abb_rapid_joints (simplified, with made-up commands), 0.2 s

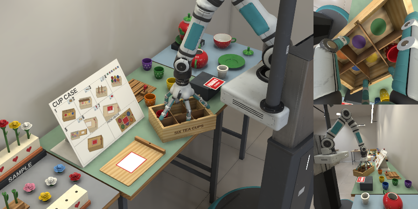R joints -34 31 131 0 18 57, 374 211 79, 0 0 -100, 92 -39 0, 133, tips 0 -73 147, 113 -36 129, 44 60 147, -45 61 146, -112 -36 129. Torso joints 753. Base. Camera -849 1550 1435, 58 -56 -59, -70 -71 -1
MoveAbsJ [-33.8,30.8,131.3,-0.1,17.7,57.0], v10, fine, tool0;
g_MoveTo 133.0;
Set_thumb [0.0,-72.7,146.8];
Set_index [112.7,-36.4,129.4];
Set_middle [44.4,60.4,146.7];
Set_ring [-45.2,61.0,146.3];
Set_little [-112.4,-36.4,129.3];
Set_torso [753.2];
Set_base [0.0,0.0,0.0];

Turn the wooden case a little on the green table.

MoveAbsJ [-34.0,30.9,131.4,-0.5,17.5,57.4], v10, fine, tool0;
g_MoveTo 127.2;
Set_thumb [0.0,-70.7,146.8];
Set_index [111.9,-36.5,129.7];
Set_middle [41.7,57.9,146.8];
Set_ring [-42.2,57.0,146.3];
Set_little [-112.0,-36.0,129.7];
Set_base [0.0,0.1,0.0];
